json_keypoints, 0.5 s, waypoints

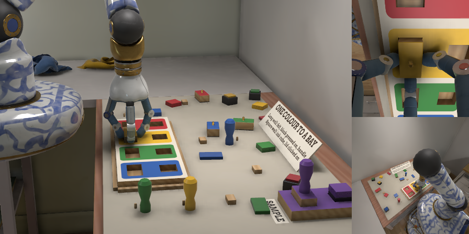R 337 -24 50, 0 3 -100, 87 -50 -1, 30, tips 0 -24 145, 21 12 145, -18 10 143. Base. Camera 291 -1211 507, 12 94 -33, 99 -13 0
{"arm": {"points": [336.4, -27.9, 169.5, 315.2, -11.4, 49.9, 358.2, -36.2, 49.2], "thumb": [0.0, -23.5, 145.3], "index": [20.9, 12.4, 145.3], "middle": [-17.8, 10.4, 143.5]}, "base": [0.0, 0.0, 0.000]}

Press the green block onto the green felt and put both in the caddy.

{"arm": {"points": [337.5, -27.2, 181.4, 314.1, -9.3, 61.9, 361.4, -37.1, 61.0], "thumb": [0.0, -25.5, 145.2], "index": [22.9, 12.4, 145.3], "middle": [-19.8, 11.4, 143.5]}, "base": [-0.2, 0.1, 0.000]}
